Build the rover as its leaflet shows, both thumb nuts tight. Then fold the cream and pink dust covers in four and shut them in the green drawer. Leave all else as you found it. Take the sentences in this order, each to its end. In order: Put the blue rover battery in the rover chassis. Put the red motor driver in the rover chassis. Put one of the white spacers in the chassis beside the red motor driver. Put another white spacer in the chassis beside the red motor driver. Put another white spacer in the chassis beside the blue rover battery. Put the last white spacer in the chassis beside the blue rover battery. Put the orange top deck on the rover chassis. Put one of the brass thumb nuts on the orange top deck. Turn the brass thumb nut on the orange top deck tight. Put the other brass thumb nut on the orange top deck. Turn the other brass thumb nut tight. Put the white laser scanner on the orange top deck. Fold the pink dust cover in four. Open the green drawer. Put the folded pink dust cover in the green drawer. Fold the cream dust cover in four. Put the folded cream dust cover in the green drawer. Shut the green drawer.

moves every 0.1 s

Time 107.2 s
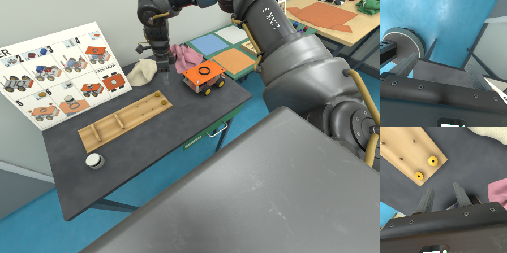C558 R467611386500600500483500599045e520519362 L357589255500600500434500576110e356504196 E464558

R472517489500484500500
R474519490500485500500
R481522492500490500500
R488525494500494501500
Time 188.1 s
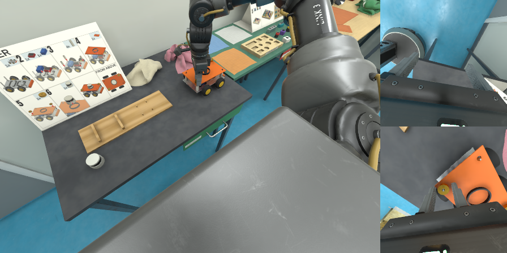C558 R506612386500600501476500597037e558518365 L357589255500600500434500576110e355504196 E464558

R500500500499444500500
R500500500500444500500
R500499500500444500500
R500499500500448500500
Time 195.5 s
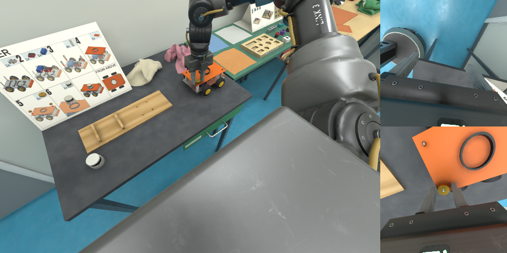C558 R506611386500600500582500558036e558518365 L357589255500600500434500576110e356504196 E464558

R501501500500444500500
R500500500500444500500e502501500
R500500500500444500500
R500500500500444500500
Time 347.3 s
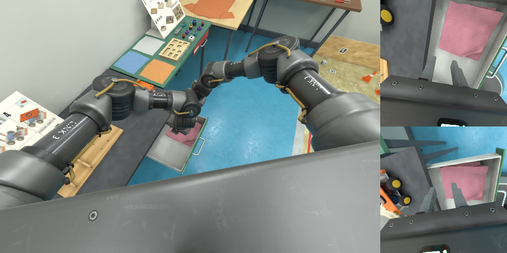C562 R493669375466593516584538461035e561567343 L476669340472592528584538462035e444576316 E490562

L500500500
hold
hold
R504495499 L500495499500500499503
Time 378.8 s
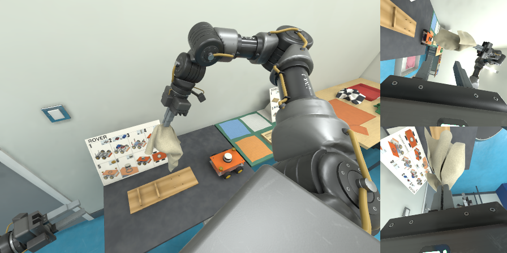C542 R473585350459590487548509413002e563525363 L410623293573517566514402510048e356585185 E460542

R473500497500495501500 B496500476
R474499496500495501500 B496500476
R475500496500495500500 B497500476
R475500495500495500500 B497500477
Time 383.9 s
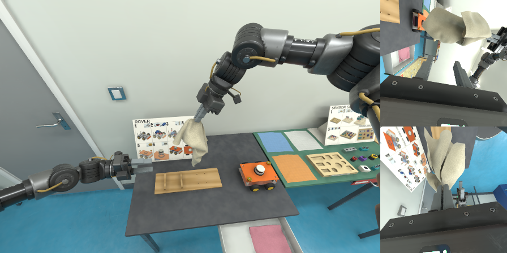C542 R503585358457590500521510403002e586520325 L459623332598509517509400500048e357588270 E495542

L506500516501500482500
L506501516502500482500
L506500516502499482500
L506500516501499482500
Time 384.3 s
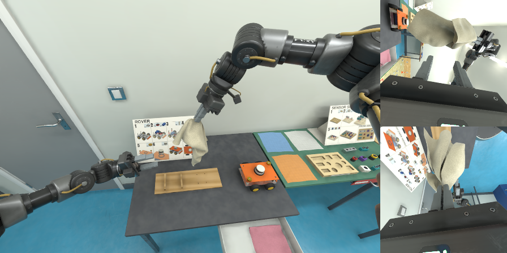C542 R503585357457590500521510403002e587520325 L462623339597483517483401498048e366601272 E495542

L506500516501500482500
L506500516502500482500
L505500516502500482500
L505501516501499482500
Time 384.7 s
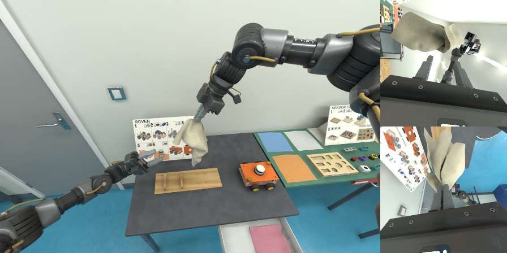C542 R503585358457590500521510403002e586520325 L464623346590459516459409497048e381614274 E495542

L505501516501499482500
L505501514501500483500
L504500511501500486500
L502500508500500490500
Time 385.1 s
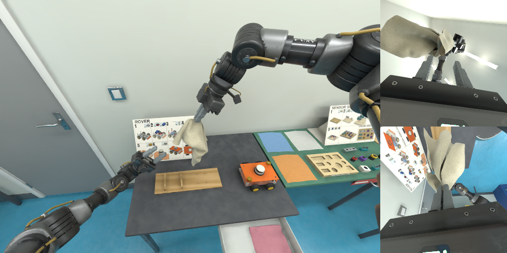C542 R503585357457590500521510403002e586520325 L465624351578439515439421495048e399624277 E495542

L501500505
hold
hold
hold
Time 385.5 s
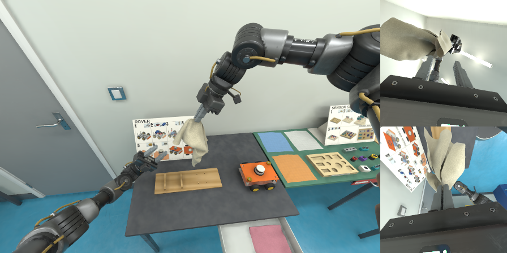C542 R503585358457590500521510403002e586520325 L466624353575436515436424495048e403625278 E495542

hold
hold
hold
hold
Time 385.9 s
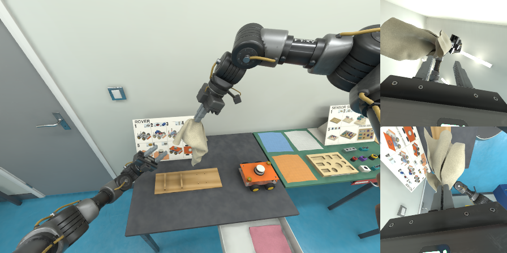C542 R503585357457590500521510403002e586520325 L466624353575436515436423495048e403625278 E495542

hold
hold
hold
hold
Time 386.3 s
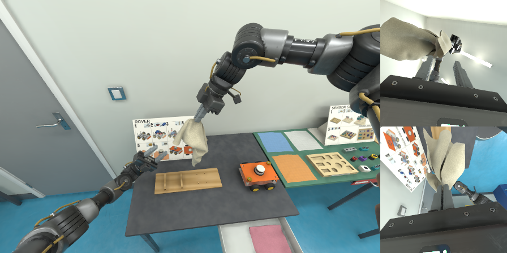C542 R503585358457590500521510403002e586520325 L466624353575436515436423495048e403625278 E495542

hold
hold
hold
hold
hold
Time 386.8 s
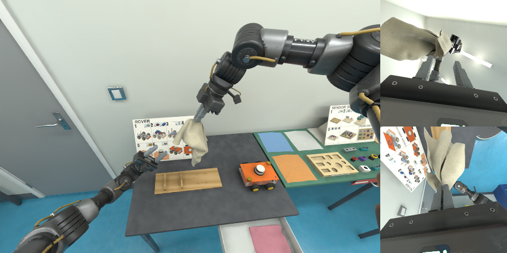C542 R503585358457590500521510403002e586520325 L466624353575436515436423495048e403625278 E495542

L503500502500499498500
L507499505500499497500
L512499509500499495500
L515499513499499494500
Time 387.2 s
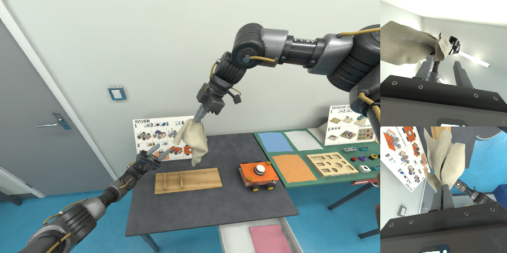C542 R503585358457590500521510403002e587520325 L469624355572432516432427495048e408625280 E495542

L519500515499498493500
L518499515499498493500
L514499511499499494500
L509499507499499496500
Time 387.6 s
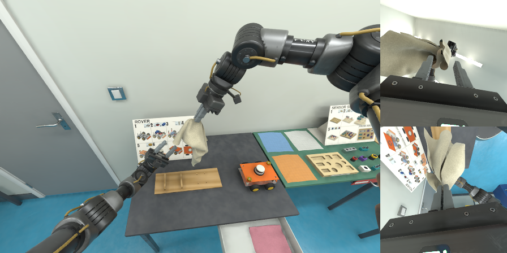C542 R503585357457590500521510403002e586520325 L475624360565427518426433494048e422624285 E495542

L504499504
hold
hold
hold
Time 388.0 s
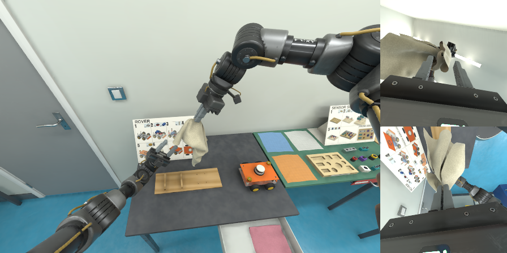C542 R503585358457590500521510403002e587520325 L476623361564426519425434494048e425623287 E495542

hold
hold
hold
hold
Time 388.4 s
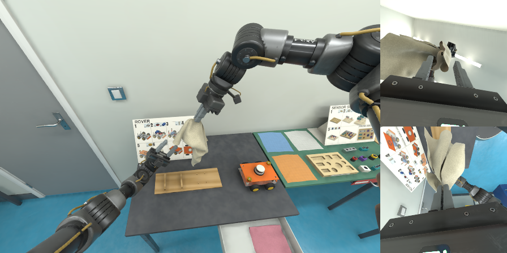C542 R503585357457590500521510403002e586520325 L476623361564426519425434494048e425623286 E495542

hold
hold
hold
hold
hold
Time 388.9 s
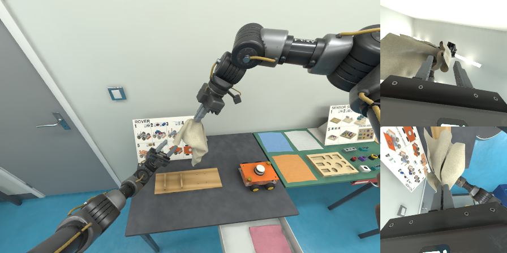C542 R503585357457590500521510403002e586520325 L476623361564426519425434494048e425623286 E495542

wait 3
L501499500
L503497501500500500496
L505494502
L507491503500500500494
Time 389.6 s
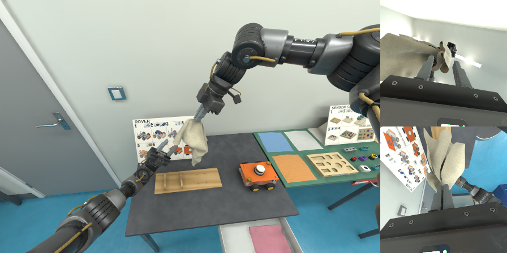C542 R503585357457590500521510403002e586520325 L477622362564426519425434494044e425623286 E495542

L508490503
L508490503
L507491503
L507491503
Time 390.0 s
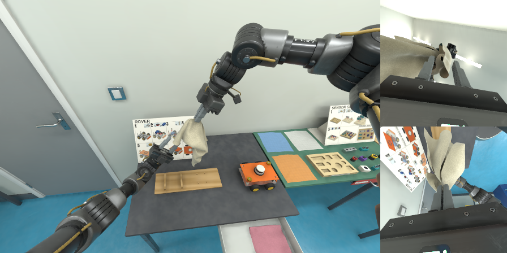C542 R503585358457590500521510403002e586520325 L480618363564426519425434494042e425623287 E495542

L506493502
L504495501500500500497
hold
L500499500
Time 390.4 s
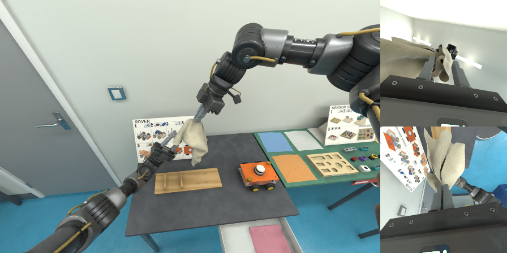C542 R503585357457590500521510403002e586520325 L482616364564426519425434494039e425623287 E495542

hold
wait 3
L500500500500500500487
hold
hold
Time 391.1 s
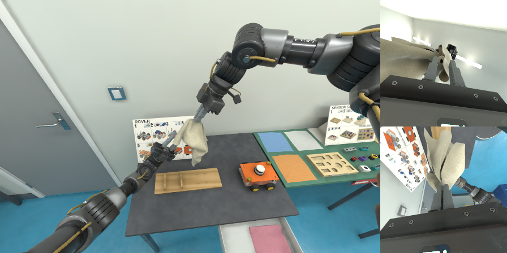C542 R503585358457590500521510403002e586520325 L482616364564426519425434494026e425623287 E495542

hold
L500500500500500500488
hold
hold
hold
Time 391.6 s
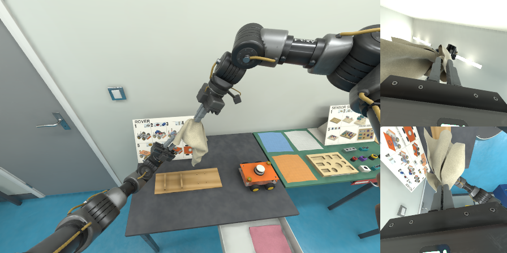C542 R503585357457590500521510403002e586520325 L482616364564426519425434494014e425623287 E495542

L500499499500500500486
hold
L500500500
hold
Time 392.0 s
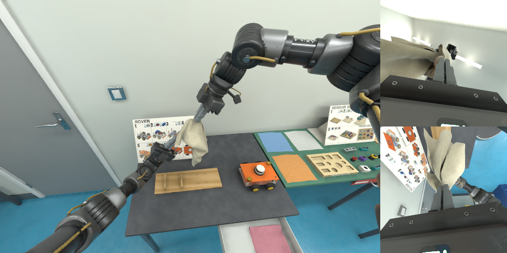C542 R503585358457590500521510403002e586520325 L482616364564426519425434494001e425623287 E495542

hold
hold
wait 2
R500500500500500500509
hold
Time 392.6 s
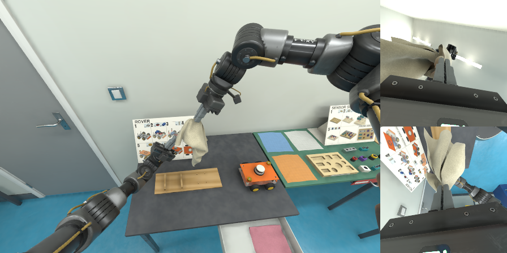C542 R503585358457590500521510403003e586520325 L482616364564426519425434494001e425623287 E495542

hold
hold
hold
L499501499
L498502499500500501500
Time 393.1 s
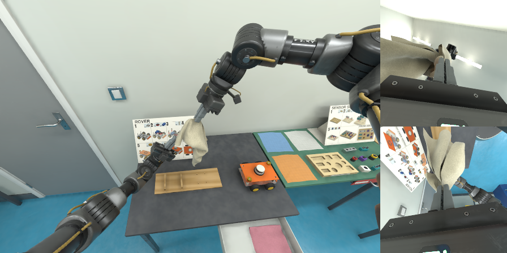C542 R503586358457590500521510403003e586520325 L482616364564426519425434494001e425623287 E495542

L496503498500500503500
L495504498499500504500
L494505497499500504500
L494505497499499504500
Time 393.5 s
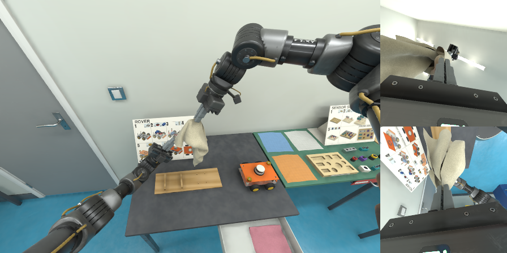C542 R503586358457590500521510403003e586520325 L480618363568429520428430495001e420624286 E495542

L494505498500499504500
L494505498500500504500
L495505498499500504500
L495505498499500504500
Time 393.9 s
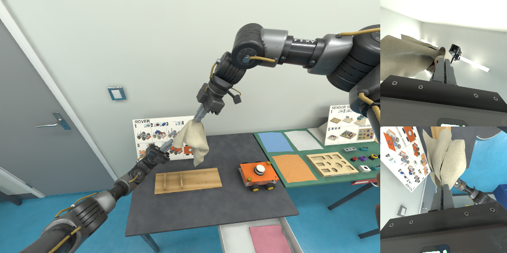C542 R503586358457590500521510403003e586520325 L478620362572434521433426495001e416624284 E495542

L495504499499500503500
L497503499500500502500
R500499499
hold
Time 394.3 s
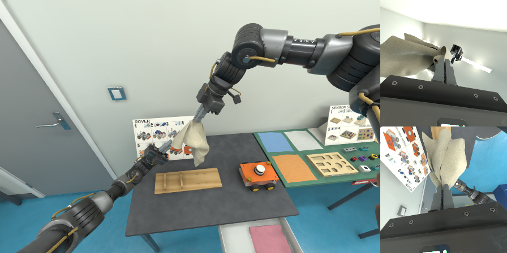C542 R503585357457590500521510403003e586520325 L477621362573435521435424495001e413624284 E495542

hold
hold
hold
hold
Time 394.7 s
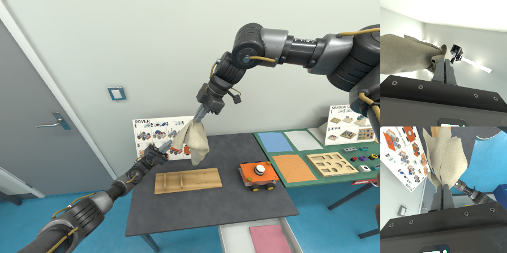C542 R503585357457590500521510403003e586520325 L477621362573435521435424495001e413624284 E495542

hold
hold
hold
hold
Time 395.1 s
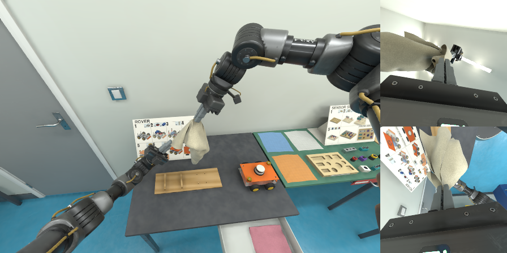C542 R503585357457590500521510403003e586520325 L477621362573435521435424495001e413624284 E495542

hold
hold
hold
hold
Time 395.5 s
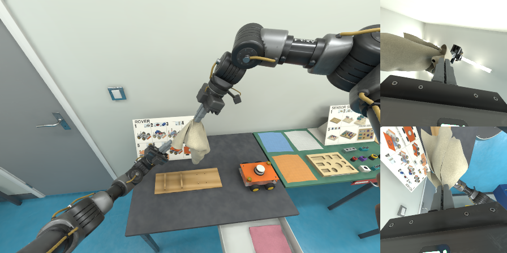C542 R503585357457590500521510403003e586520325 L477621362573435521435424495001e413624284 E495542

hold
hold
hold
hold
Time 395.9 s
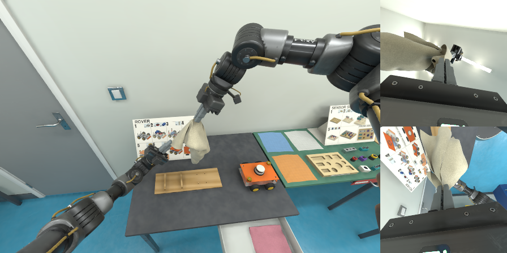C542 R503585357457590500521510403003e586520325 L477621362573435521435424495001e413624284 E495542

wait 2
L499500500
L498501500
L497503500
L497504500
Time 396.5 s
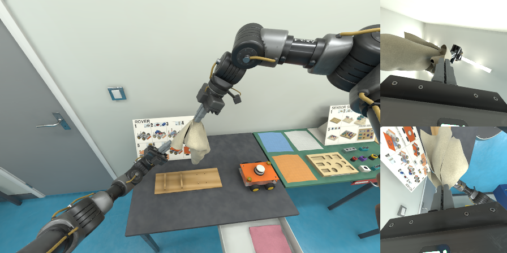C542 R503585357457590500521510403003e586520325 L476622362573435521435424495001e413623284 E495542

L497504500
L497504501
L497504501
L498503500
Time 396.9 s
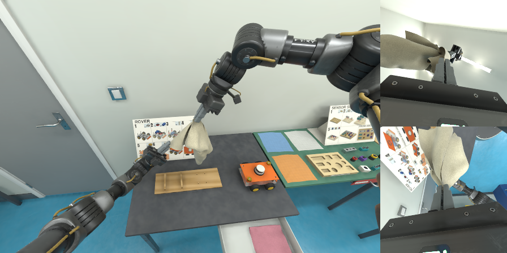C542 R503585357457590500521510403003e586520325 L474624362573435521435424495001e414623285 E495542

L498503500
hold
L499501500
hold
